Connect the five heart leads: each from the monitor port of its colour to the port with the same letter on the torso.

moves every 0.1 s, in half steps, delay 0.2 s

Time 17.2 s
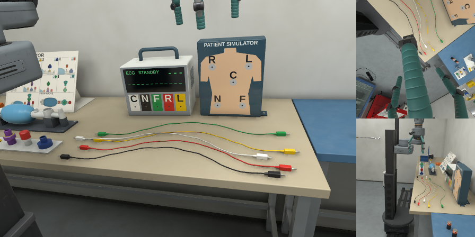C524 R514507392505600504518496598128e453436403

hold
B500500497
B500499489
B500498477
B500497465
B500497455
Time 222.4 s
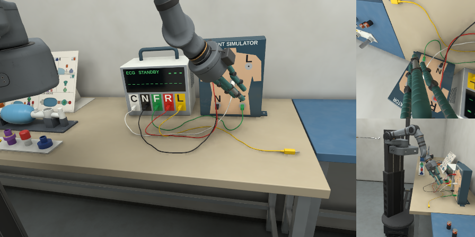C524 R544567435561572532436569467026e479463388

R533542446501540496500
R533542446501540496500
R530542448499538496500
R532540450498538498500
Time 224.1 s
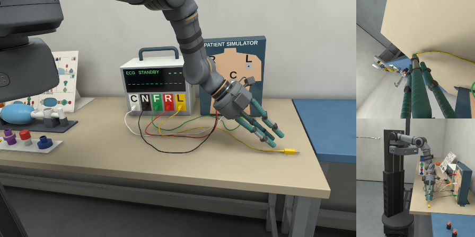C524 R563591410570570484432572515026e494488400

R523524497
R508516499
R502510498502500498474
R502508498
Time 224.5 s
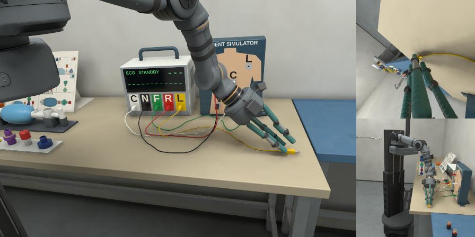C524 R570596408570570483432572515026e498494399

R502508498
hold
hold
hold
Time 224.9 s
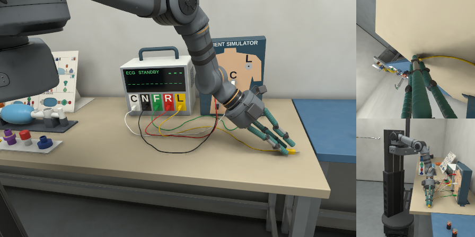C524 R571598408570569484433572516017e498495399

hold
hold
hold
hold
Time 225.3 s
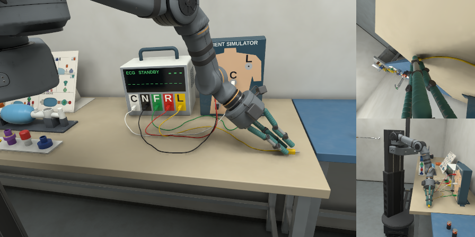C524 R571598408570569484433572516015e498495399

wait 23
R500476502500490500500
R499452506498480500500
R496440514500472500500
R493440521500466498500
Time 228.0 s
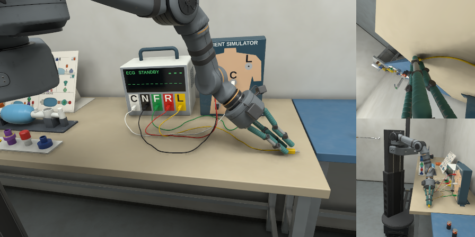C524 R571596408571569486432572514015e498494398

R491444529501462496500
R489446533501462494500
R488450539501462494500e467474454
R485452542501460494500e469480455
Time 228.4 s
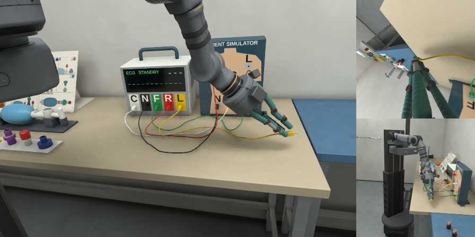C524 R569584412573568503432573497015e494482389

R485452544503460494500e474480458
R485452546503460494500
R485456546503460496500
R485456546502460498500
